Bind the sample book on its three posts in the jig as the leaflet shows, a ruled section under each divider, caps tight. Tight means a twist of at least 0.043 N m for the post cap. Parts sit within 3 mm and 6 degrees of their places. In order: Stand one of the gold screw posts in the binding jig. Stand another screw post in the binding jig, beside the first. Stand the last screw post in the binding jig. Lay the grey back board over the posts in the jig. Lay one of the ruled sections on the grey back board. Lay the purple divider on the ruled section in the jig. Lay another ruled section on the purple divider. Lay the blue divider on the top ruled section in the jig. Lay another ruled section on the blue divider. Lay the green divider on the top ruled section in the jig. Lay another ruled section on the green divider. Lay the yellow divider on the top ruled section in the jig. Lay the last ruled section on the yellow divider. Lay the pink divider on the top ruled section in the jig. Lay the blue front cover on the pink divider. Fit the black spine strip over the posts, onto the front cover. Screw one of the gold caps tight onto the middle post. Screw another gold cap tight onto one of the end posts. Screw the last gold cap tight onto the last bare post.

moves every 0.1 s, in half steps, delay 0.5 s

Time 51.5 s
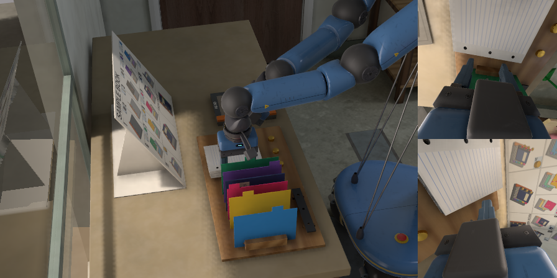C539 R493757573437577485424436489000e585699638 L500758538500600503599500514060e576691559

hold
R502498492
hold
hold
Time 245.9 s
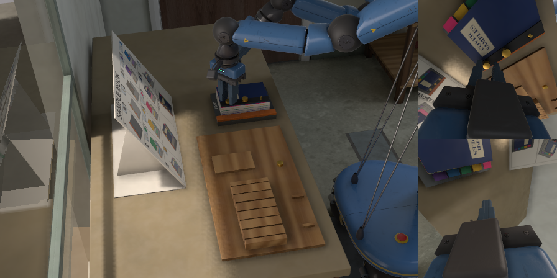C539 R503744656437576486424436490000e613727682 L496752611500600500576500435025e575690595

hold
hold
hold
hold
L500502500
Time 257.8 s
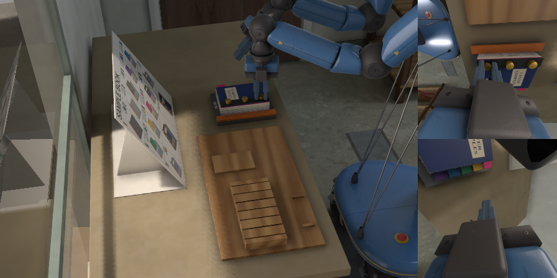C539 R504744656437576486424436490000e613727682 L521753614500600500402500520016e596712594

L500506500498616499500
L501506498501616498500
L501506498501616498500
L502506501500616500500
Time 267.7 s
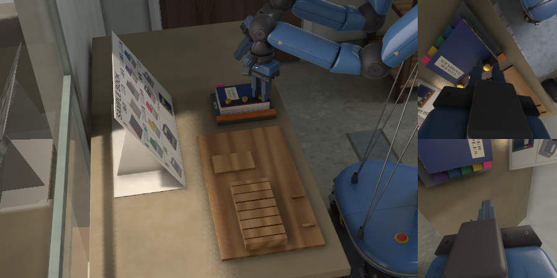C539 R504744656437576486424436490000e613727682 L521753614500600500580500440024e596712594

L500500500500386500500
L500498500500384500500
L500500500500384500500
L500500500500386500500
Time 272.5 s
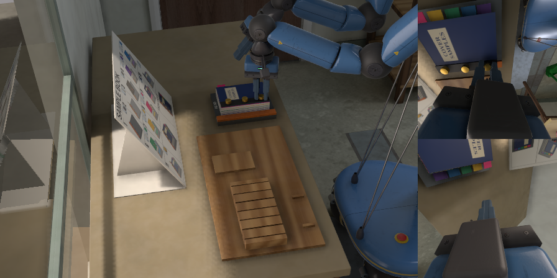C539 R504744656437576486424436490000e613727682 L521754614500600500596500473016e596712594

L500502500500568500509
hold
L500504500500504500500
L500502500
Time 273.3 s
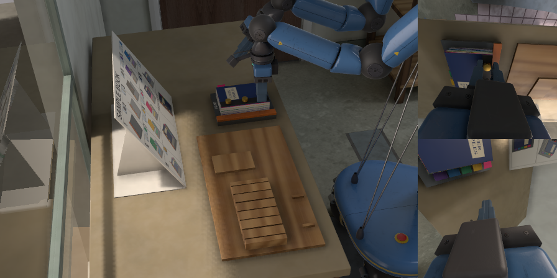C539 R504744656437576486424436490000e613727682 L521754614500600500500500400026e596712594

L500494500500402500500
L502496501500388500500
L502500501500384500500
L500500500500384500500
L500498500500384500500
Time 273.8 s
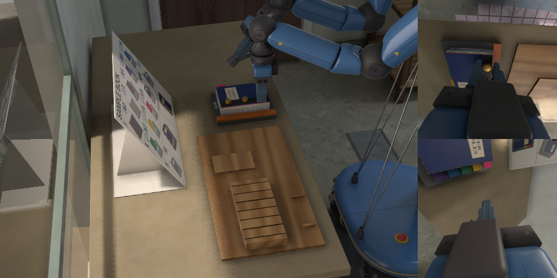C539 R504744656437576486424436490000e613727682 L521754614500600500505500400025e596712594

L500500500500386500500
L500500500500386500500
L500500500500384500500
L500498500500384500500
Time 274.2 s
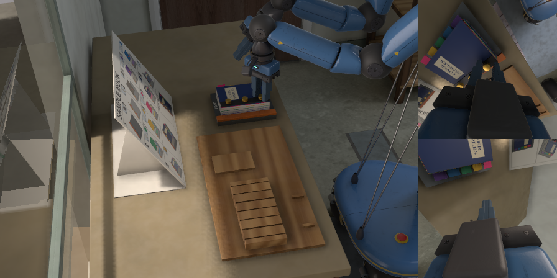C539 R504744656437576486424436490000e613727682 L521753614500600500580500440025e596712594

L502500501500384500500
L502500501500384500500
L500500500500386500500
L500498500500386500500
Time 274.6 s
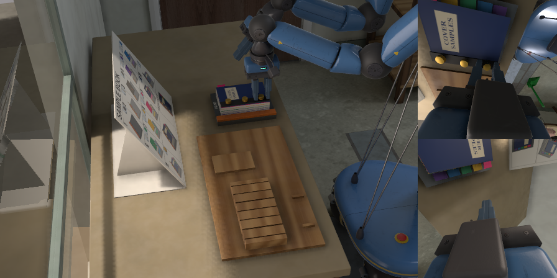C539 R504744656437576486424436490000e613727682 L521753614500600500597500523025e596712594

L501500498500386500500
L501500498500384500500
L500500500500384500500
L500498500500384500500
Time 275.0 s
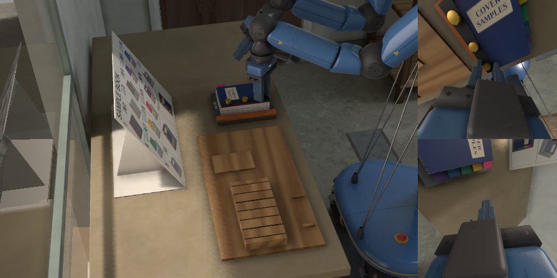C539 R504744656437576486424436490000e613727682 L521753614500600500543500590025e596712594

L500500500500386500500
L500500500499386502500
L502500501499386502500
L502500501500386500500
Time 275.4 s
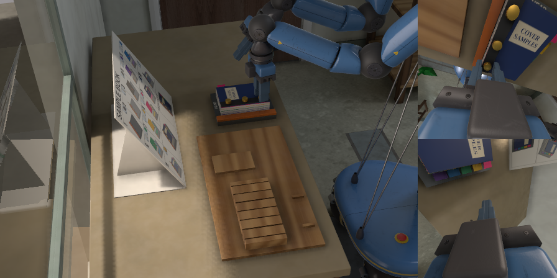C539 R504744656437576486424436490000e613727682 L521753614500600500457501590025e596712594

L500498500500384500500
L500498500500384500500
L500500500500386500500
L500500500500394500474
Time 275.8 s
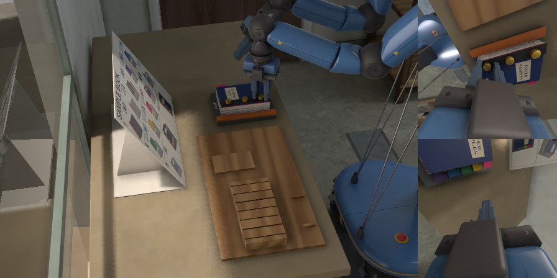C539 R504744656437576486424436490000e613727682 L521753614500600500403500524025e596712594

L500498500499434502500
L500498500499478502500
L502500501500496500500
hold
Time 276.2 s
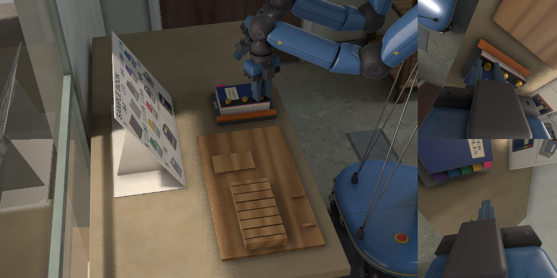C539 R504744656437576486424436490000e613727682 L521753614501600500420500440025e596712594

hold
L500500500500508500500
L500504500500550500500
L502508501500594500500
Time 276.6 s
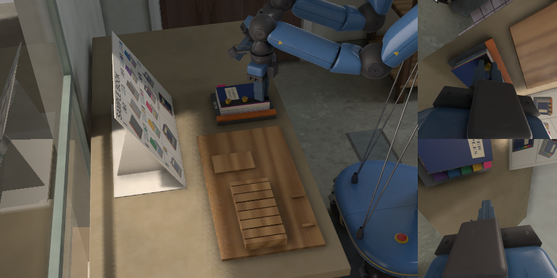C539 R504744656437576486424436490000e613727682 L521753614500600500450500413016e596712594

L502508501500612500500
L502508501501616498500
L502508501501616498500
L502508499501616498500
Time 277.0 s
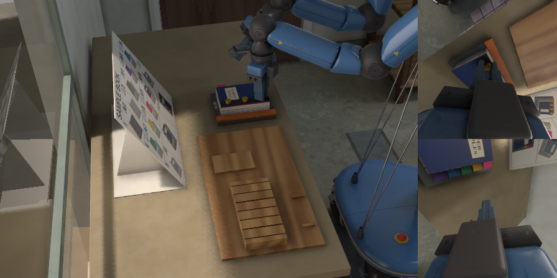C539 R504744656437576486424436490000e613727682 L521753614500600500444500417016e596712594

L502508499501618498500
L502508499499616498500
L502508501499616498500
L502508499499616498500
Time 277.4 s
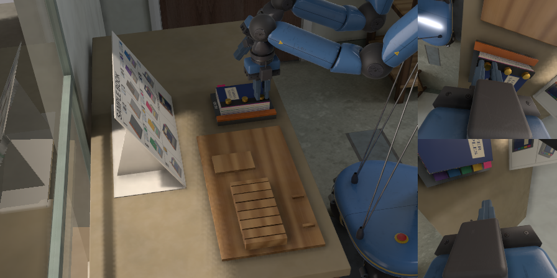C539 R504744656437576486424436490000e613727682 L521753614499600500401499487016e596712594

L502508499501616498500
L502508499501616498500
L502508499500618500500
L502508499498616499500
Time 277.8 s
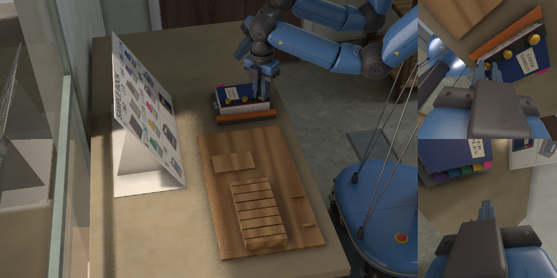C539 R504744657437576486424436490000e613727682 L521753614499600500427500568016e596712594

L502508499499616498500
L502508499499616498500
L501508498500616500500
L501508498500618500500
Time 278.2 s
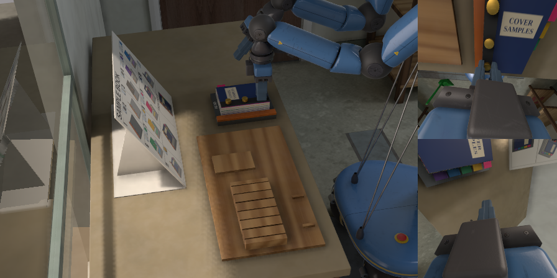C539 R504744656437576486424436490000e613727682 L521753614500600500507500600016e596712594

L501508498498616499500
L501508498498616499500
L501508498500616500500
L501508498501616498500
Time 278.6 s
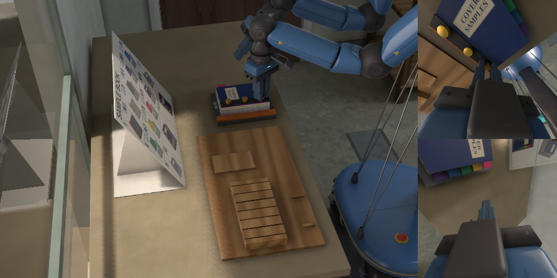C539 R504744656437576486424436490000e613727682 L521753614500600500582500558016e596712594

L501508498500616500500
L502506501500616500500
L502506501500616500500
L500504500500608500510
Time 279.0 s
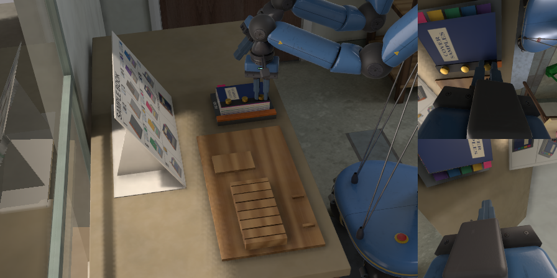C539 R504744656437576486424436490000e613727682 L521753614500600500596500473016e596712594

L500504500500568500509
L500504500500524500500
hold
hold
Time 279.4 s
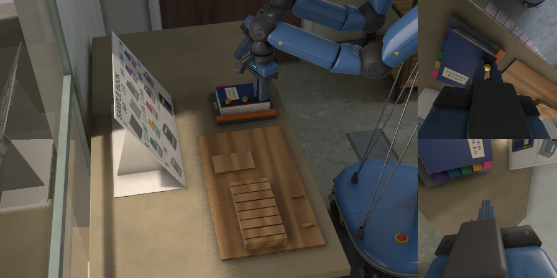C539 R504744656437576486424436490000e613727682 L521753614500600500540500408016e596712594

hold
hold
hold
L502496501500452500500
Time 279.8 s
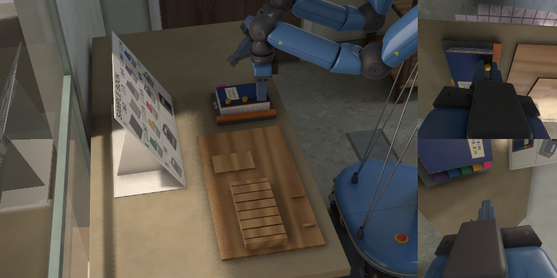C539 R504744656437576486424436490000e613727682 L521754614500600500500500400021e596712594

L500494500500404500500
L500496500500388500500
L500498500500386500500
L500500500500386500500
L500500500500386500500
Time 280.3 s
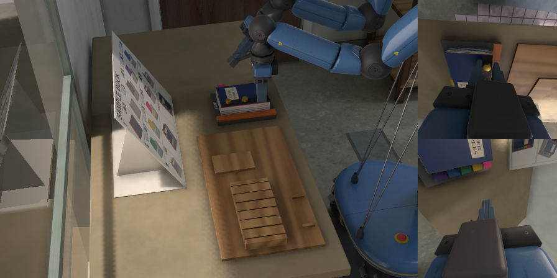C539 R504744656437576486424436490000e613727682 L521754614500600500500500400025e596712594

L500500500500386500500
L502500501500386500500
L502500501500386500500
L500500500500386500500
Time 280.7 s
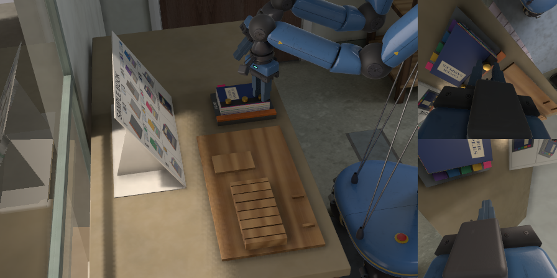C539 R503744656437576486424436490000e613727682 L521753614500600500572500431025e596712594

L500498500500386500500
L500498500500386500500
L500500500500386500500
L500500500500386500500
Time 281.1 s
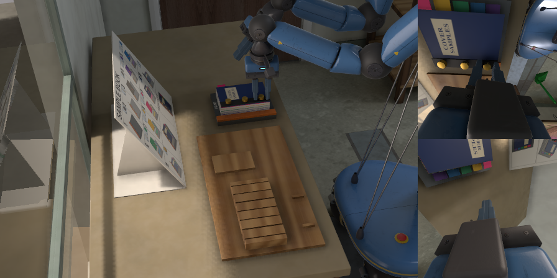C539 R504744656437576486424436490000e613727682 L521753614500600500599500511025e596712594

L500500500500388500500
L500500500500386500500
L500500500500386500500
L502498501500386500500
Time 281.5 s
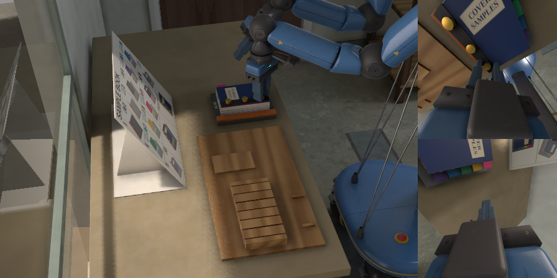C539 R504744656437576486424436490000e613727682 L521753614500600500555500583025e596712594

L502498501500386500500
L500500500500386500500
L500500500500386500500
L500500500500386500500
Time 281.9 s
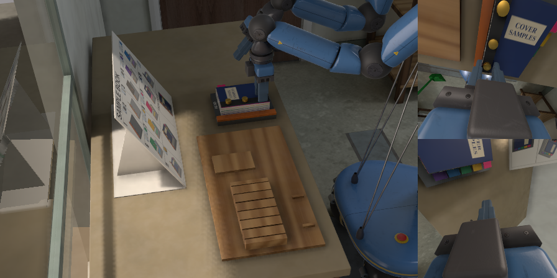C539 R504744656437576486424436490000e613727682 L521753614500600500471500596025e596712594

L500500500500386500500
L501500498499386502500
L501498498499386502500
L502500501500394500475
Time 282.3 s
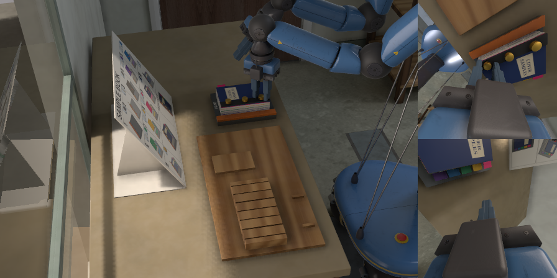C539 R504744656437576486424436490000e613727682 L521753614500600500408500539025e596712594

L502500501500434500500
L500500500500478500500
hold
hold
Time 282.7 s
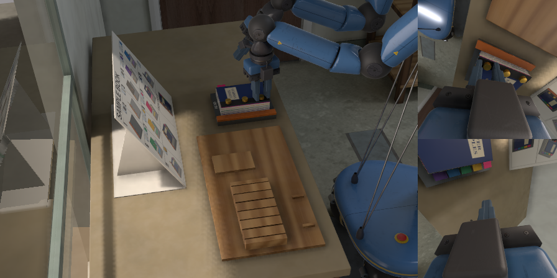C539 R504744656437576486424436490000e613727682 L521753614500600500411500454025e596712594

hold
L500500500500508500500
L500502500500550500500
L502506501500594500500
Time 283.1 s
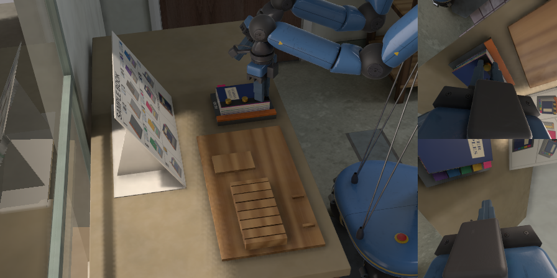C539 R504744656437576486424436490000e613727682 L521753614500600500445500416017e596712594

L502506501500612500500
L502506501500616500500
L502506501501616498500
L502506501501616498500
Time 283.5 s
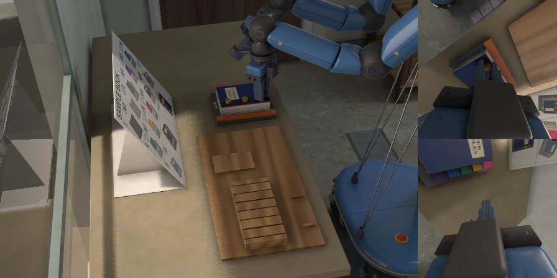C539 R504744656437576486424436490000e613727682 L521753614500600500439500421016e596712594

L502506501501618498500
L502506501501616498500
L502506501501616498500
L502506501501616498500
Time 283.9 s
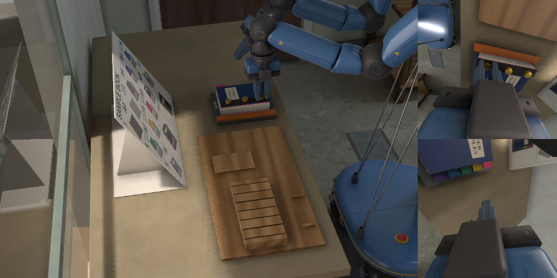C539 R504744656437576486424436489000e613727682 L521754614499600500400499493016e596712594

L502506501501616498500
L504506501501618498500
L504508499500618500500
L504508499500618500500
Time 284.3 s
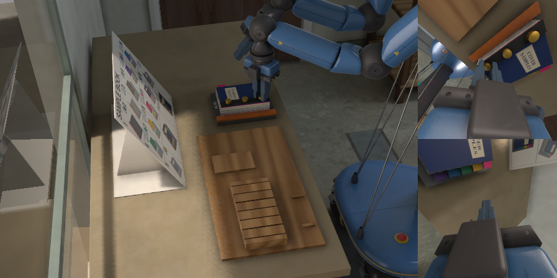C539 R504744656437576486424436490000e613727682 L521754614500600500432500573016e596712594

L502510499499616498500
L502512499499616498500
L502514499501618498500
L502516499501618498500
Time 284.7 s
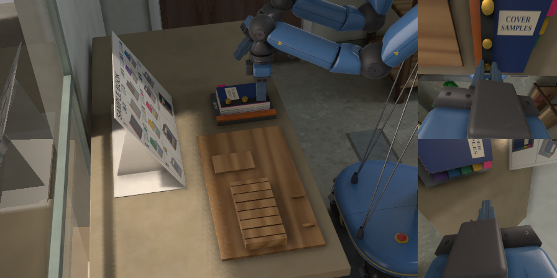C539 R504744656437576486424436490000e613727682 L521754614500600500514500599016e596712594

L502516499498616499500
L504518499498616499500
L502518499501618498500
L502514499501610498500
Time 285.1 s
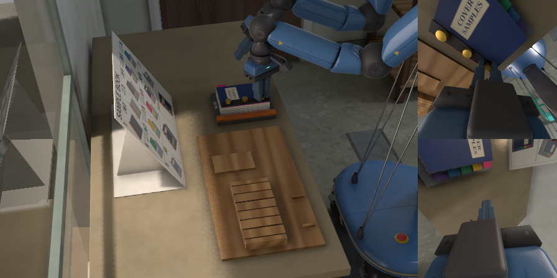C539 R504744657437576486424436490000e613727682 L521754614500600500586500551016e596712594

L502508499501568498500
L500500500501524498510
L500498500501504498509
hold
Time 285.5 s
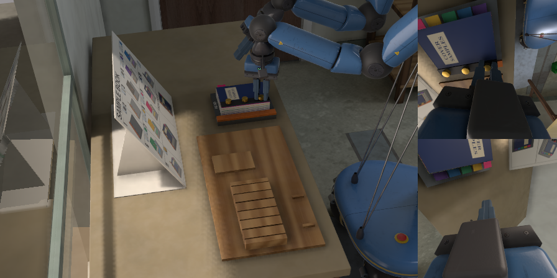C539 R504744656437576486424436490000e613727682 L521754614499600500594501465016e596712594

hold
hold
hold
hold
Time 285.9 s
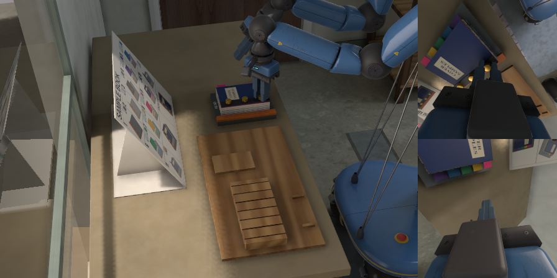C539 R504744656437577486424436490000e613727682 L521754614500600500572500430016e596712594

hold
hold
L500494500
L500488500498500501500
L500488500
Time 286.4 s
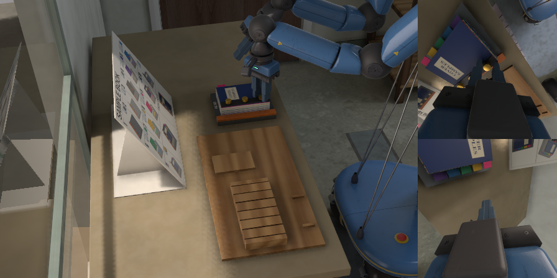C539 R504744656437576486424436490000e613727682 L521754614500600500572500430025e596712594

L502492501500500500500
hold
hold
L500500500500500500488
hold
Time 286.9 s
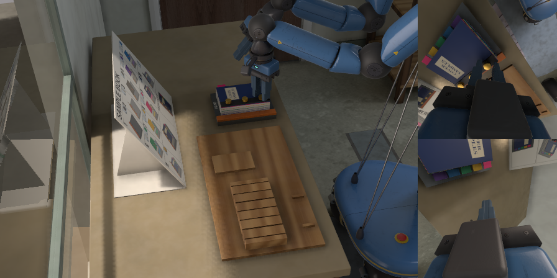C539 R504744656437576486424436490000e613727682 L521752614500600500572500430025e596712594

hold
hold
hold
hold
hold
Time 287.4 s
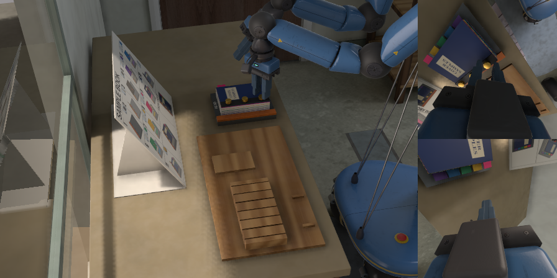C539 R504744656437576486424436490000e613727682 L521751614500600500572500430025e596712594

L500502500
L500508500
L502514499
L502520499
L502526499
L502532499501506498500
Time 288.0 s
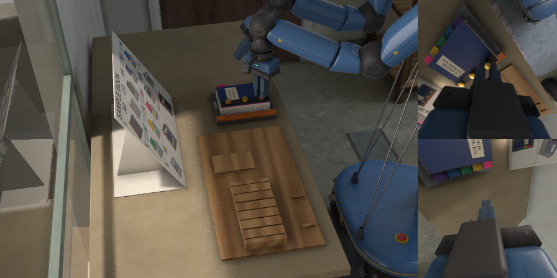C539 R504744656437576486424436490000e613727682 L521752614500600500572500430013e596712594

L503534497501532498500
L503534497499558498500
L504534499499570496500
L504534499499568496500
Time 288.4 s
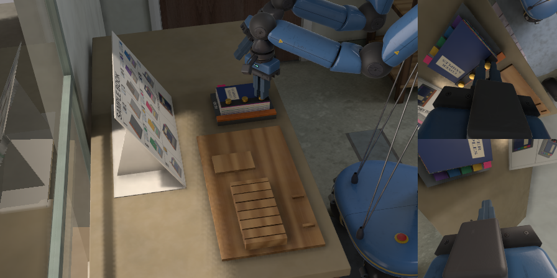C539 R504744656437576486424435490000e613727682 L521752614499600500572500430013e596712594

L503534497501544496500
hold
hold
hold
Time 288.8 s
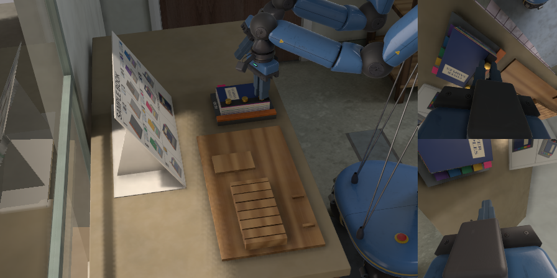C539 R504744657437576486424435490000e613727682 L521752614499600500548500412014e596712594

R494502500500500500540 L502522499
R494504498500500500540 L502510499499500498540
R496504499501500498540 L500498500501500498540
R500500500501500498540 L499486498500498500540
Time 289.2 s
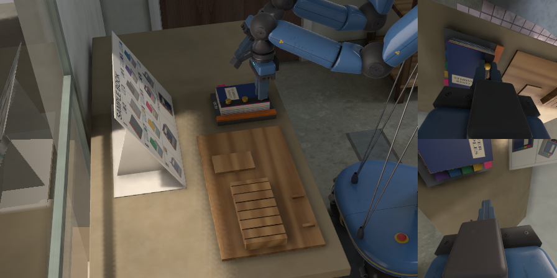C539 R504744656437576486424435490000e613727682 L521752614499600500524500403014e596712594

R500498500500500500540 L501480490501490502540
R502498501499500502540 L503478482503480505540
R502498501500500500540 L503478470503468509536
R500500500500500500528 L504474459505460512500
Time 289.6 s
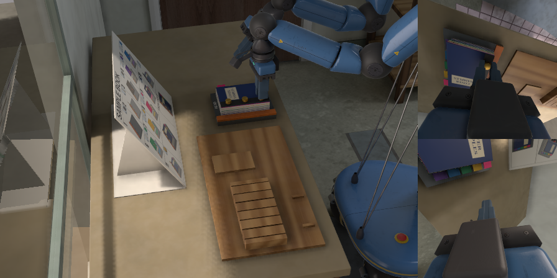C539 R504744656437576486424436490000e613727682 L521752614500600499524499403014e596712594

L504474453507454512500
L502472451506450514500
L504472451506450514500
L504472451506450514500
